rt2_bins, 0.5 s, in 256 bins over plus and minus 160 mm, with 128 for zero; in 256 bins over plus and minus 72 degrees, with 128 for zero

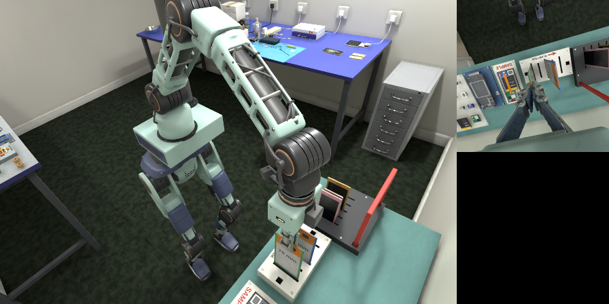R 583 -93 180, -1 0 -100, -4 100 0, 2. Base. Camera 733 -361 746, -57 47 -67, 71 70 -10

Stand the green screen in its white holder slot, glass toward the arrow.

0 128 128 123 128 128 128 255 128 128 128
